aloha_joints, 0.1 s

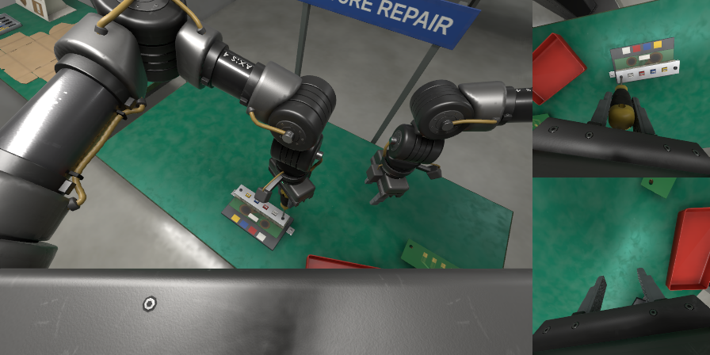R joints 90 46 -112 125 -72 -12 77, 400 -298 963, 0 0 -100, -100 0 0, 55. L joints 97 -12 -107 107 -70 1 149, 361 -53 1006, 0 0 -100, 86 52 0, 33. Torso joints 849. Base. Head 0 60. Camera 117 0 1528, 50 0 -87, 0 -100 0
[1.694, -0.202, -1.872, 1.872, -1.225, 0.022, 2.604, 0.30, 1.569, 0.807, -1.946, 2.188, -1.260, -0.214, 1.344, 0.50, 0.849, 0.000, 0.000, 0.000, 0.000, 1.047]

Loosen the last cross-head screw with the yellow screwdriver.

[1.718, -0.205, -1.877, 1.884, -1.209, 0.037, 2.438, 0.00, 1.570, 0.808, -1.946, 2.190, -1.261, -0.214, 1.347, 0.50, 0.849, 0.000, 0.000, 0.000, 0.000, 1.047]
